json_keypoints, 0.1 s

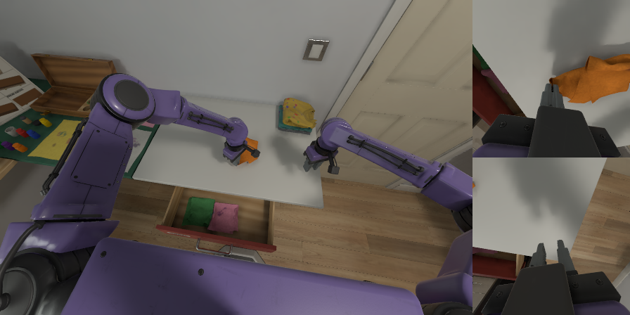R 506 -231 911, 0 0 -100, 38 -93 0, 25. L 517 73 857, 0 0 -100, 84 -54 0, 2. Base. Head 9 57. Camera 119 10 1519, 53 8 -84, 15 -99 0
{"right": {"points": [506.5, -231.5, 1031.4, 497.9, -210.2, 911.5, 515.0, -252.4, 911.4]}, "left": {"points": [516.6, 73.4, 977.2, 525.9, 67.3, 857.3, 507.4, 79.1, 857.2]}, "base": [0.0, 0.0, 0.000], "head": [0.150, 1.000]}

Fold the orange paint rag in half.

{"right": {"points": [506.5, -231.3, 1031.3, 497.9, -210.0, 911.4, 515.0, -252.2, 911.3]}, "left": {"points": [518.0, 78.6, 984.1, 527.1, 70.0, 864.1, 508.9, 86.7, 864.1]}}
